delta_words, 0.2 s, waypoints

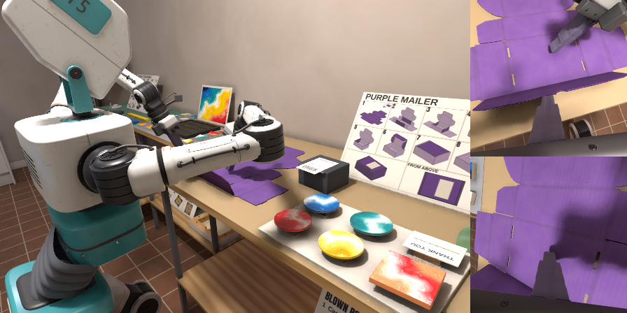R -51 431 1042, -31 87 38, 57 49 -66, 0. L -198 370 1002, 38 92 7, 53 -15 -83, 0. Base. Camera 460, -3 35 94, 100 8 0

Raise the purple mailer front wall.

R right 1 up 29 near 16 tipnear 1 cw 1 tipright 4 open 1 L left 14 up 13 away 14 tipnear 3 ccw 10 tipleft 1 open 1 B500500500
